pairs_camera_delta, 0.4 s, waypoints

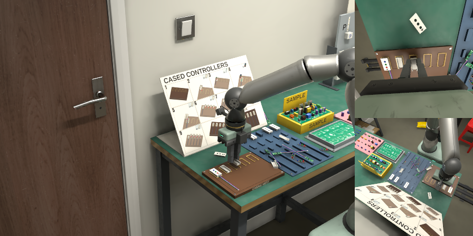R 194 138 1535, 1 89 45, 82 -27 51, 16. Camera 857, -2 -89 -45

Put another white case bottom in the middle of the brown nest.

position x=+0 y=+5 z=+2 rotation rx=-0.1 ry=+0.5 rz=+0.2 grip=-4
